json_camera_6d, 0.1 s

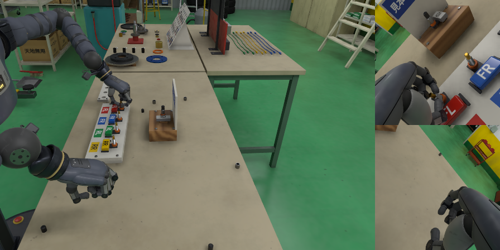R -213 167 660, 2 84 55, 88 -28 39, 15, tips 17 26 106, 17 68 108, 7 44 74, -10 40 66, -21 39 59. L -284 -80 1218, 1 85 52, -98 -8 16, 4, tips 18 -33 106, 19 -59 107, 6 -44 70, -10 -40 62, -21 -39 56. Base. Camera 621, 3 -85 -52
{"right": {"position": [-0.213, 0.167, 0.660], "rotation": [-0.483, -0.468, 0.740, 0.875, -0.281, 0.393], "gripper": 0.015, "thumb": [0.017, 0.026, 0.106], "index": [0.017, 0.068, 0.108], "middle": [0.007, 0.044, 0.074], "ring": [-0.010, 0.040, 0.066], "little": [-0.021, 0.039, 0.059]}, "left": {"position": [-0.284, -0.080, 1.218], "rotation": [-0.178, 0.517, -0.838, -0.984, -0.084, 0.157], "gripper": 0.004, "thumb": [0.018, -0.033, 0.106], "index": [0.019, -0.059, 0.107], "middle": [0.006, -0.044, 0.070], "ring": [-0.010, -0.040, 0.062], "little": [-0.021, -0.039, 0.056]}, "base": [0.000, 0.000, 0.000]}

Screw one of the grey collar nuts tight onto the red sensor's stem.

{"right": {"position": [-0.213, 0.169, 0.660], "rotation": [-0.483, -0.469, 0.739, 0.876, -0.280, 0.394], "gripper": 0.014, "thumb": [0.017, 0.025, 0.107], "index": [0.018, 0.067, 0.108], "middle": [0.007, 0.043, 0.073], "ring": [-0.010, 0.040, 0.066], "little": [-0.021, 0.039, 0.059]}, "left": {"position": [-0.283, -0.080, 1.218], "rotation": [-0.426, 0.463, -0.777, -0.905, -0.206, 0.373], "gripper": 0.000, "thumb": [0.018, -0.041, 0.102], "index": [0.020, -0.050, 0.103], "middle": [0.006, -0.044, 0.067], "ring": [-0.010, -0.040, 0.059], "little": [-0.021, -0.040, 0.054]}, "base": [0.000, 0.000, 0.000]}
